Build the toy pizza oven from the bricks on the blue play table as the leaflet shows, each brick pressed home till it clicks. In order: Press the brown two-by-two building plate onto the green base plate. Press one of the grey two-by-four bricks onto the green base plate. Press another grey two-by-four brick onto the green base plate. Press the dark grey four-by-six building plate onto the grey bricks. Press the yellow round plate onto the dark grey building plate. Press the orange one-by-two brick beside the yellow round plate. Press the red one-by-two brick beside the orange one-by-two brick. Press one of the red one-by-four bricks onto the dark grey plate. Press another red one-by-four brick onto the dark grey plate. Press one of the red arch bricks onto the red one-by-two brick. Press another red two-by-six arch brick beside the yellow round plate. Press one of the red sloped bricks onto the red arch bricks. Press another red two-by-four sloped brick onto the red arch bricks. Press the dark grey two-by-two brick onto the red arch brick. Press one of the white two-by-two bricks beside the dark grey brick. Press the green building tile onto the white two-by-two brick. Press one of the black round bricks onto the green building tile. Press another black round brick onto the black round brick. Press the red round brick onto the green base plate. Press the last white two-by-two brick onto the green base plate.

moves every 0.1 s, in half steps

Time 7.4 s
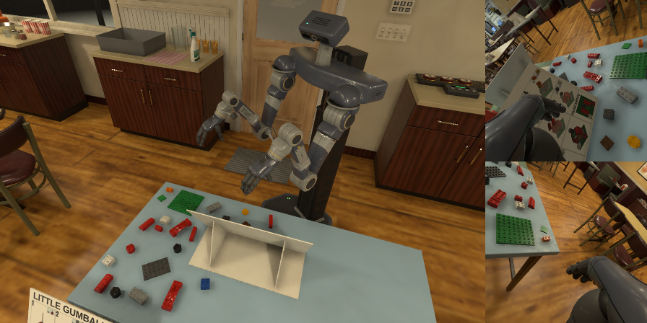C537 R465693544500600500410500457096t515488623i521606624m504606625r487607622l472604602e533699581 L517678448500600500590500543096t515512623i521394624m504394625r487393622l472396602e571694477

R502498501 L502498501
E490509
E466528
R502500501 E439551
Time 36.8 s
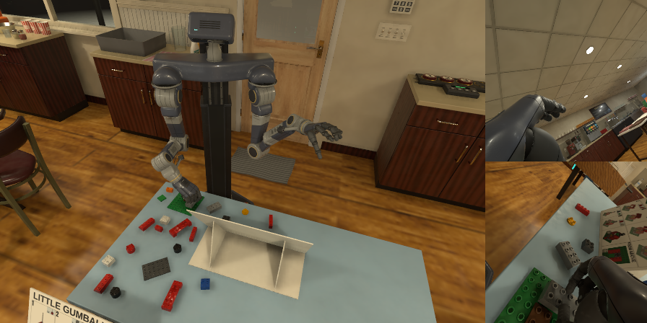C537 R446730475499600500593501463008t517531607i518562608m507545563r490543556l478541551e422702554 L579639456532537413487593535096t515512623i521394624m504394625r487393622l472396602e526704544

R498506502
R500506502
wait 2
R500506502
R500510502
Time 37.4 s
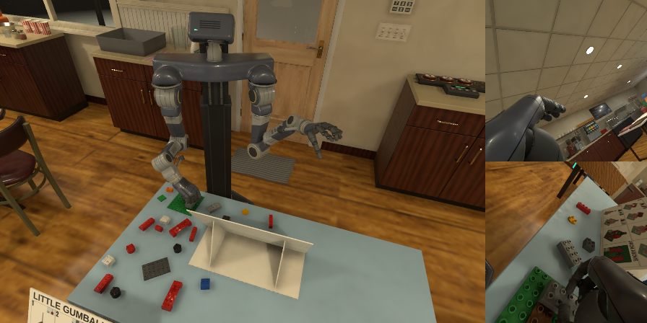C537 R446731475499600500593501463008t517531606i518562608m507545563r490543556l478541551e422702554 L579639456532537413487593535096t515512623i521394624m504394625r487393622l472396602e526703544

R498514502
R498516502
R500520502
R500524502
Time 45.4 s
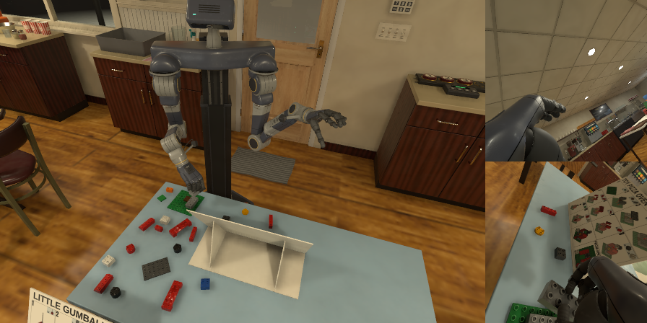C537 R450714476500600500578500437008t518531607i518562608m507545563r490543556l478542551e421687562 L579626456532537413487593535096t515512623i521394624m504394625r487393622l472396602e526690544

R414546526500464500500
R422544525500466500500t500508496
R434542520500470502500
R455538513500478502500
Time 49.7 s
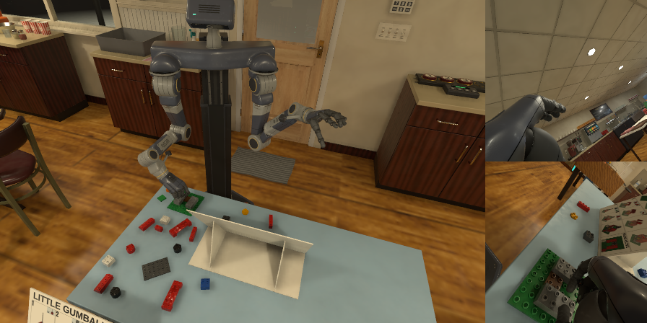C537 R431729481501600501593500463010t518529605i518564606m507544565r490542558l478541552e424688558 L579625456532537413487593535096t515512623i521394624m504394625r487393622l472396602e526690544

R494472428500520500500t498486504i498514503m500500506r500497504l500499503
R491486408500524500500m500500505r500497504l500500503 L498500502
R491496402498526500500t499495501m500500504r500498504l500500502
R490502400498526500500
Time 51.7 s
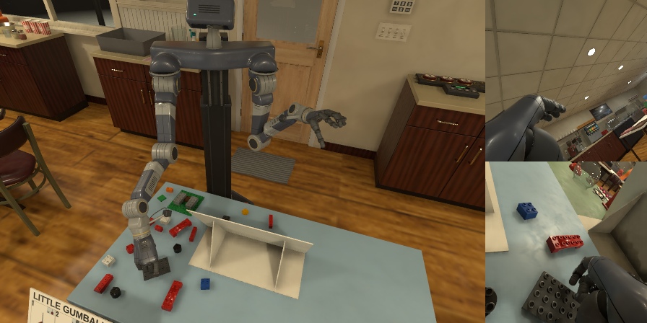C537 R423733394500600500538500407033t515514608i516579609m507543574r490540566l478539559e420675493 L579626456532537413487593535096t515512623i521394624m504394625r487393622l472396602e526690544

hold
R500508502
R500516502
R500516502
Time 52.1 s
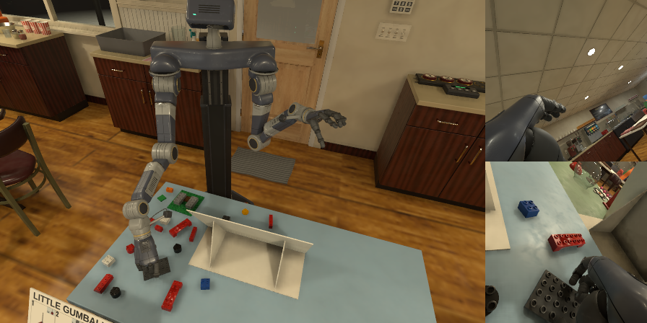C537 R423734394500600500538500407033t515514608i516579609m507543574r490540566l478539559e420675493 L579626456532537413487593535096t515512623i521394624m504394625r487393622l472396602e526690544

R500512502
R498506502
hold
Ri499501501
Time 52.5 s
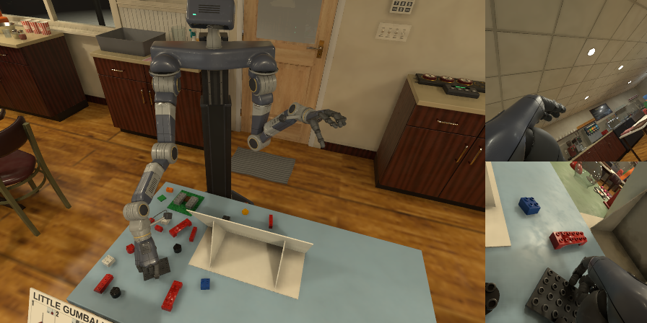C537 R423737394500600500538500407033t515514608i516579609m507543574r490540566l478539559e420674493 L579626456532537413487593535096t515512623i521394624m504394625r487393622l472396602e526690544

Rt501504498i500496498
Rt501506498
hold
Rt500502500i500498500
Rt500509499i501490498m500500498r500500498l501500498
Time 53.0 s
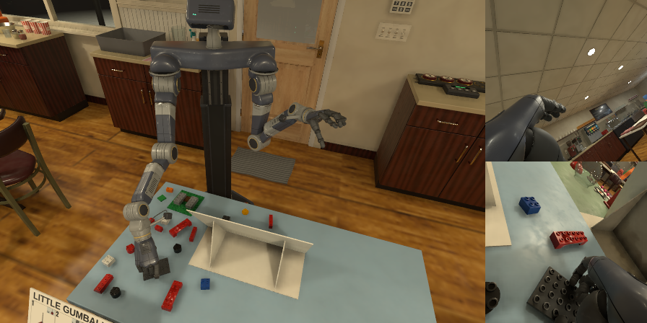C537 R423737394500600500538500407029t516516607i516578608m507543574r490540566l478539559e420675493 L579626456532537413487593535096t515512623i521394624m504394625r487393622l472396602e526690544

Rt501516497i503484495m500500497r500500497
Rt501518496i503482494m500500497l501501497
R500496502m500500497r500500497
R500478504500502500500t501518495m500500497r500500497l501500498
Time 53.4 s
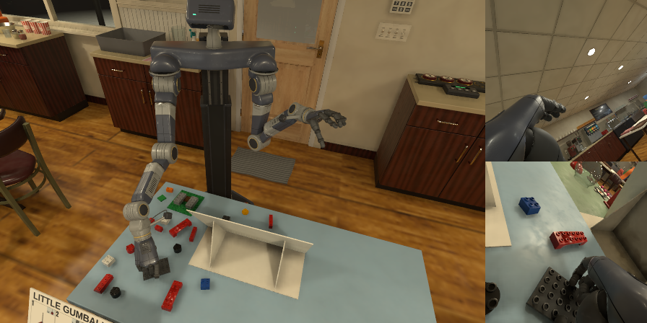C537 R423736394500600501538500407029t516516608i516578608m507543570r490540562l479540556e420675493 L579626456532537413487593535096t515512623i521394624m504394625r487393622l472396602e526690544

R503458512498506500500m500500497l500500498
R506452538498512500500m500500497r500500497l500500498
R512456565500518500500
R516470587502522500500m500500497r500501497l500501498
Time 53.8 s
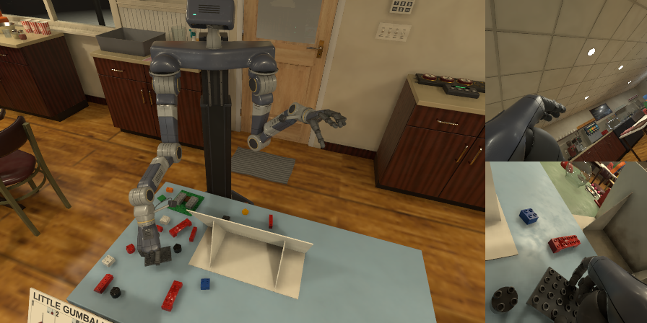C537 R425726404500600499528499404029t516517608i516578608m507544567r490540559l479540554e422681503 L579626456532537413487593535096t515512623i521394624m504394625r487393622l472396602e526690544

R515482597502524500500
R516492601500524500500
R518496601500524500500m500501498r500501498l500501498
R518496601502524500500
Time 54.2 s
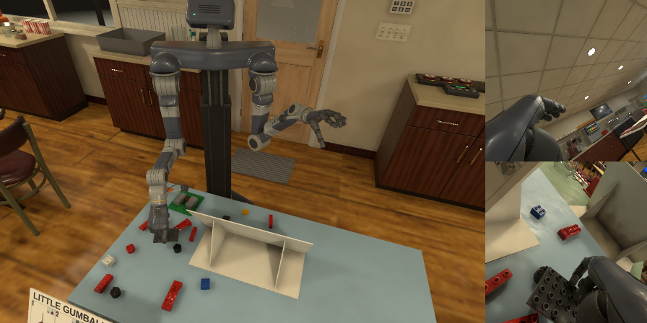C537 R429725426500600499509499400029t516517608i516578608m507544564r490541557l478541552e423689525 L579626456532537413487593535096t515512623i521394624m504394625r487393622l472396602e526690544

R516496601502524500500
R516498601502524500500m500501499r499501499
R518498601502524500500
R518498601500524500500
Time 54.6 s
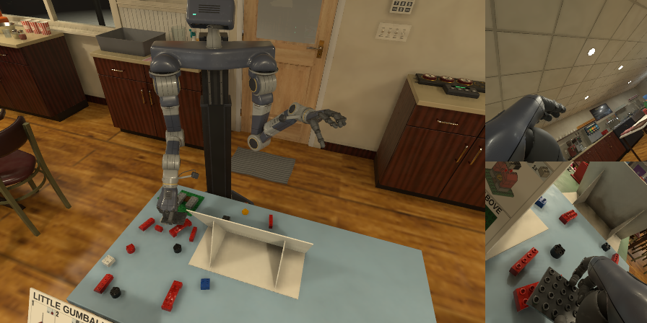C537 R433724448500600500491500400030t516517608i516578608m507545563r490542556l478542551e419690546 L579626456532537413487593535096t515512623i521394624m504394625r487393622l472396602e526690544

R518498601500524500500
R518498601502524500500
R518500599502524500500
R517504593502522500500
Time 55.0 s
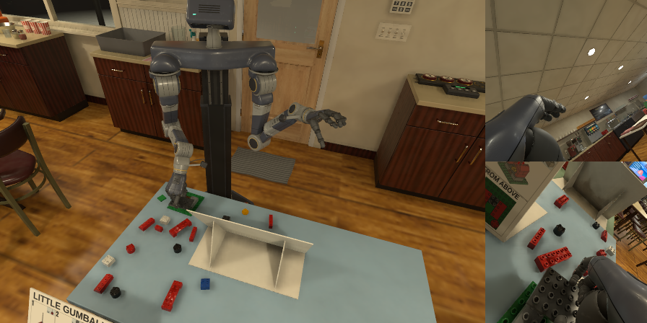C537 R437724469500600500473500404030t516517608i516578608m507545563r490542556l478542551e412685564 L579626456532537413487593535096t515512623i521394624m504394625r487393622l472396602e526690544

R514510581502518500500
R508520553500512500500
R505526528500508500500
R503518512
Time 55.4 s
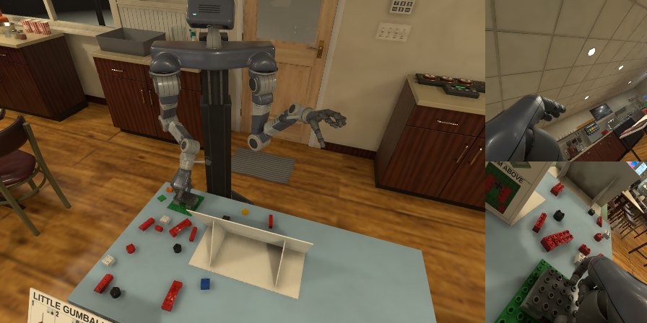C537 R439728479500600500464500407030t516517608i516578608m507545563r490542556l478542551e407681572 L579626456532537413487593535096t515512623i521394624m504394625r487393622l472396602e526690544

hold
hold
hold
R496500500502500498500
R496502498502498498500
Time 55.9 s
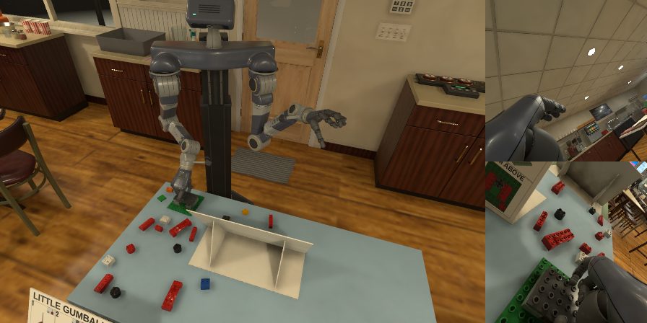C537 R438728479500600501465501406030t516517608i516578608m507545563r490542556l478542551e407681572 L579626456532537413487593535096t515512623i521394624m504394625r487393622l472396602e526690544

R498504498502498498500
hold
R498504502
R500504502
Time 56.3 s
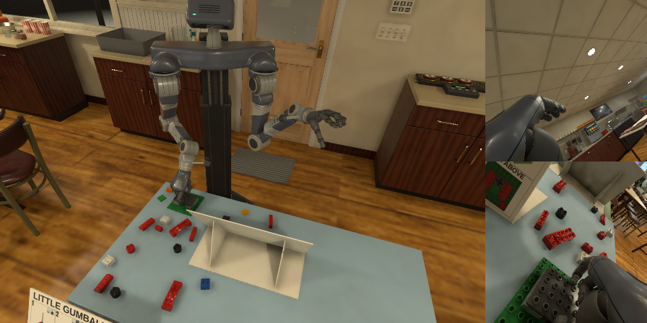C537 R438729479501600501465502406030t516517608i516578608m507545563r490542556l478542551e408681572 L579626456532537413487593535096t515512623i521394624m504394625r487393622l472396602e526690544

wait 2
R498502502
hold
R498504502
R498508502
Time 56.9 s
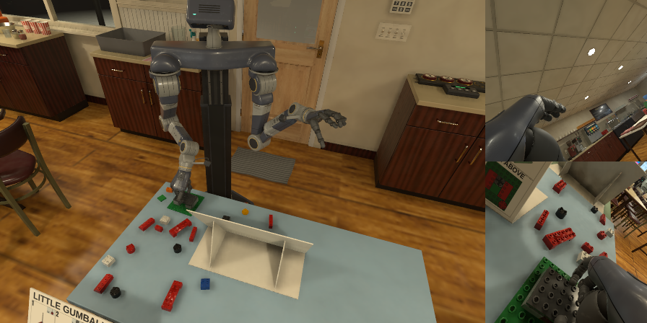C537 R438729479501600501465502406030t516517608i516578608m507545563r490542556l478542551e408681572 L579626456532537413487593535096t515512623i521394624m504394625r487393622l472396602e526690544

R498514502
R498518502
R498522502
R498526502
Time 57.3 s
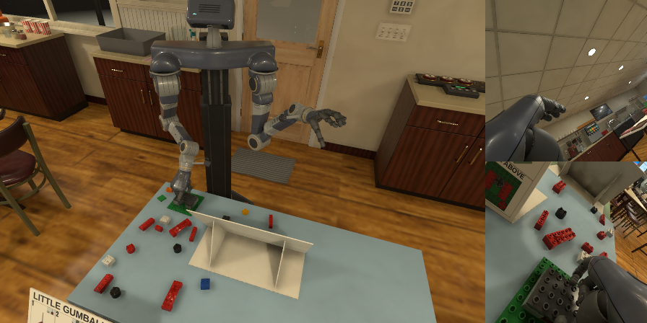C537 R438730479502600500465501406030t516516608i516578608m507545563r490542556l478542551e408681573 L579625457532537413487593535096t515512623i521394624m504394625r487393622l472396602e526690544

R498530502
R498532500
R498536500
R498540500
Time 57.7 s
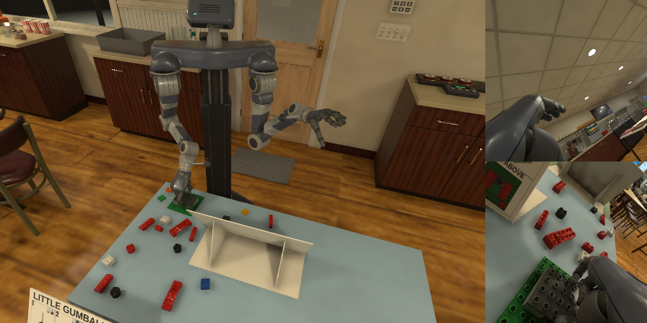C537 R438730479502600500465500406031t516516607i516578607m507545563r490542556l478542551e408681573 L579625457532537413487593535096t515512623i521394624m504394625r487393622l472396602e526690544

R498538502
R498538502
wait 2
R498544502
R498550502
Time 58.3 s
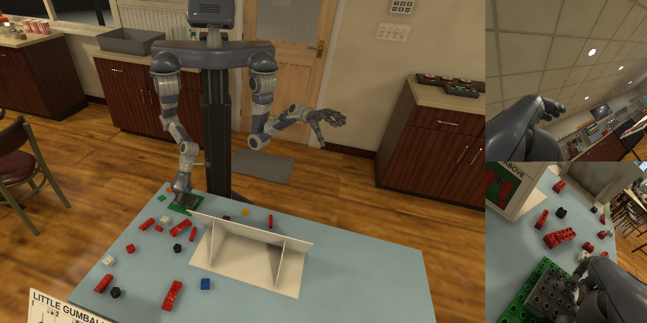C537 R438731479502600499465500406030t516516607i516578606m507545563r490542556l478542551e408681573 L579625457532537413487593535096t515512623i521394624m504394625r487393622l472396602e526690544

R498552502
hold
hold
hold
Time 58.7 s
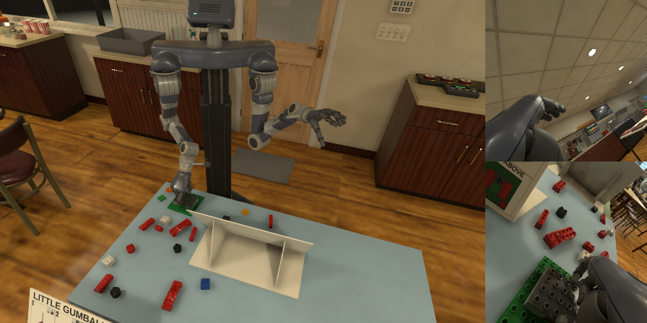C537 R438731479502600500465501406030t516517606i516579606m507545563r490542556l478542551e408681572 L579625457532537413487593535096t515512623i521394624m504394625r487393622l472396602e526690544

R498524502t501513498i502486497r500501500
R498502502t500504500i500495500
R498492502t500499500i500500502r500499500
R498490502t499498501i499502504r500499500
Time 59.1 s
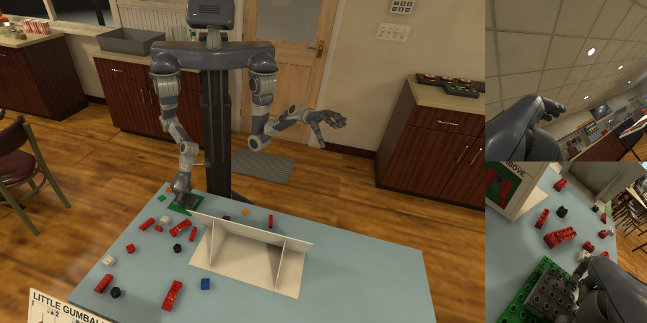C537 R438730479502600502465502406030t516517607i516578607m507545563r490543556l478542551e408682572 L579626455532538413487593535096t515512623i521394624m504394625r487393622l472396602e526690544

R500490504t499496503i499504506
R502488502
R508476499500496500500i500503503
R522462495500488500500t499497501i500500499
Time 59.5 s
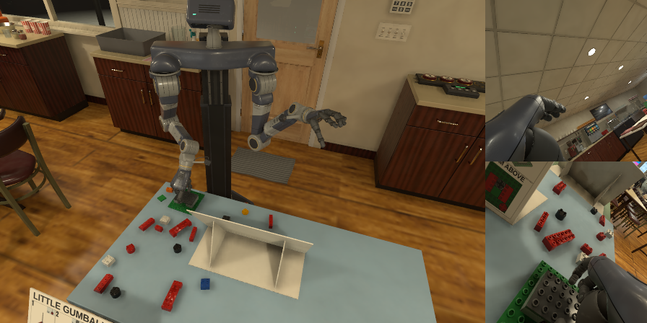C537 R439727479501600501466502406035t515514610i515582613m507545563r490542556l478542551e408682572 L579625456532537413487593535096t515512623i521394624m504394625r487393622l472396602e526690544

R553468490500474500500t500498501
R583482484500462500500t502504497i501496495m500498512r500499510l501497509
R598494480498454500500t503513496i502488496
R602502480498452500500t502512496i502488497r500499508
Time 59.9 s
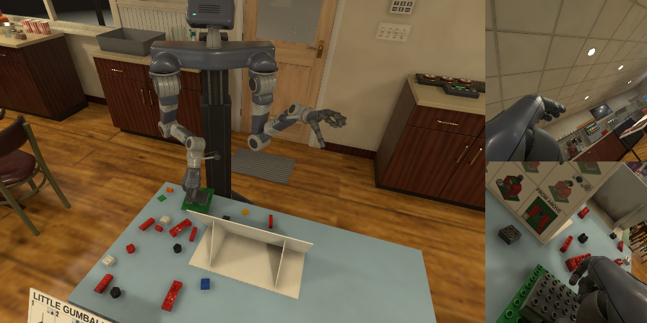C537 R455722475500600501492501400029t516516609i516577609m507543572r490540564l479539558e409686562 L579626456532537413487593535096t515512623i521394624m504394625r487393622l472396602e526690544

R603508482500452500500t501510498i501490499
R603510482500452500500t499496499
R602510480500452498500t499499498i500497498m500500499r500500499l500501499
R602510480498452498500t500500498m500500498r500500498l500501498
